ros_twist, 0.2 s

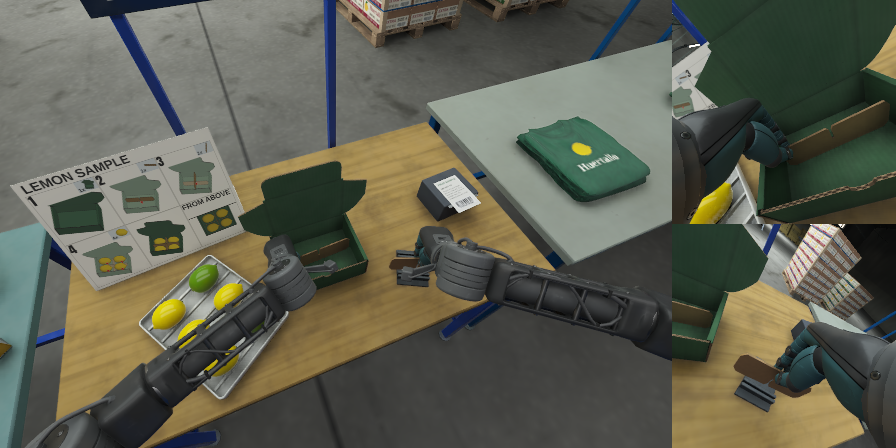R 443 -322 114, 5 -4 -100, 89 -45 7, 0, tips 15 39 124, 25 51 126, 7 53 125, -10 41 57. L 577 -45 57, 15 -8 -99, -98 -11 -14, 0, tips 16 -40 124, 17 -53 125, 6 -45 62, -10 -43 55. Camera 225 -26 728, 51 -20 -83, -37 -93 0

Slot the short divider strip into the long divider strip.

right_twist: {linear: {x: 0.047, y: 0.073, z: 0.113}, angular: {x: 0.00, y: 0.00, z: 0.69}}
right_gripper: {position: 0.000}
right_thumb: {thumb_x: 0.000, thumb_y: 0.000, thumb_z: 0.000}
right_index: {index_x: 0.000, index_y: 0.000, index_z: 0.000}
right_middle: {middle_x: 0.000, middle_y: 0.000, middle_z: 0.000}
right_ring: {ring_x: 0.000, ring_y: 0.000, ring_z: 0.000}
left_twist: {linear: {x: 0.000, y: 0.001, z: 0.000}, angular: {x: 0.04, y: -0.01, z: 0.15}}
left_gripper: {position: 0.000}
left_thumb: {thumb_x: 0.000, thumb_y: 0.000, thumb_z: 0.000}
left_index: {index_x: 0.000, index_y: 0.000, index_z: 0.000}
left_middle: {middle_x: 0.000, middle_y: 0.000, middle_z: 0.000}
left_ring: {ring_x: 0.000, ring_y: 0.000, ring_z: 0.000}
